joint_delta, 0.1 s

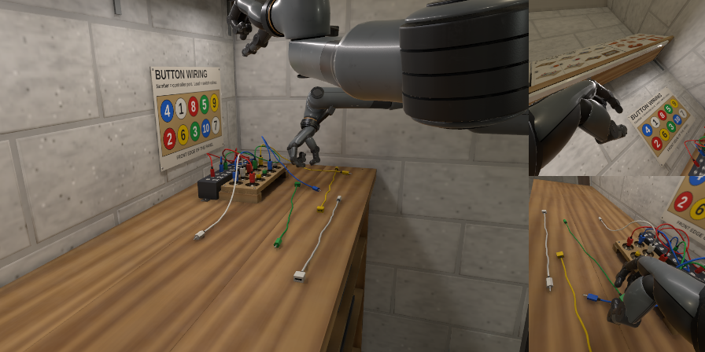R joints 27 57 -27 87 96 -73 -26, 543 -280 927, -36 19 -91, 65 75 -10, 10, tips 17 27 107, 26 64 109, 6 44 75, -13 41 67. L joints 16 78 -20 138 -4 -25 82, 543 120 1289, 70 -42 -58, -49 30 -82, 12, tips 16 -27 124, 25 -66 125, 6 -44 75, -13 -40 67. Torso joints 743. Base. Camera 152 840 1226, 42 -87 -27, -90 -43 -2

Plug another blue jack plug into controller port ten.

R514463491429524472434494t501505498i500493497m500500497r500500497 L499500501501500500500501i500500500m500500501r500500500 B500500500
